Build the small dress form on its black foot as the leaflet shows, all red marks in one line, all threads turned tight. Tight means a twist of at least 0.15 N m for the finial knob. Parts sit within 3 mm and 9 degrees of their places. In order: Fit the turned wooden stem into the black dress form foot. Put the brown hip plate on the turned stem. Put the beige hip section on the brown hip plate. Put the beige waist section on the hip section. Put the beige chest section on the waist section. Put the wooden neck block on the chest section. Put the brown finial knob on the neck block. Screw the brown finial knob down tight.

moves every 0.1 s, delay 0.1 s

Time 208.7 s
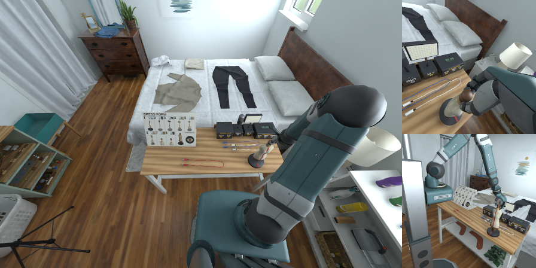C554 R613679364470594516587520545024t511527624i521565625m505566625e580548305 E507555

Rt503494500i500507500m499509500
Ri500503500m499503499
Rt502500500m499499500
Rm500498500
hold
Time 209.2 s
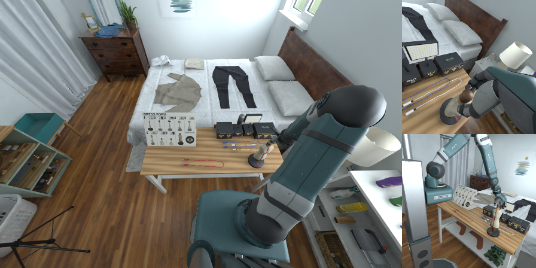C554 R613679364470594515587520545039t515520624i521573625m504574625e580548305 E507555

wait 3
R500500500499496498500
R499499501496485494500
R498498503492473488500
R497498503489463484500
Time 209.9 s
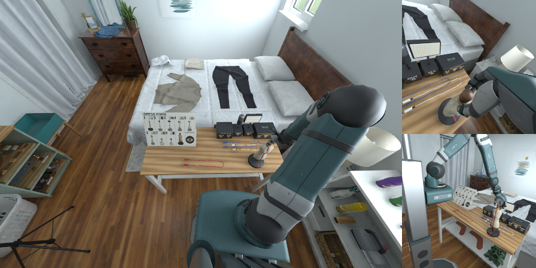C554 R613679364472596510583518552039t515520624i521573625m504574625e580548305 E507555

R496498503488458482500
R495499503488456481500
R495500502488457481500
R495501501489461483500
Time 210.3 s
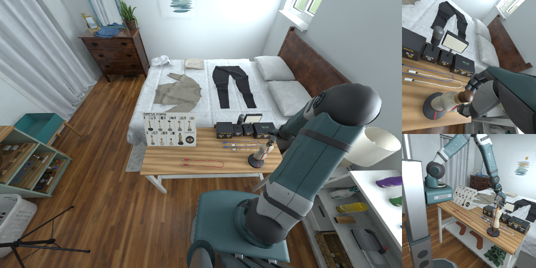C554 R613679365504598482538515592039t515520624i521573625m504574625e577548306 E507555

R497501501492470487500
R498500500496484493500
R499500500
hold
